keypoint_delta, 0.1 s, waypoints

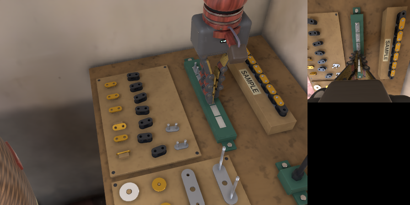R 96 474 429, 0 100 0, 98 1 22, 4. Base. Camera 1281, -4 76 65, 100 6 0

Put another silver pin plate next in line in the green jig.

R499503499506501502498501500 B500500500
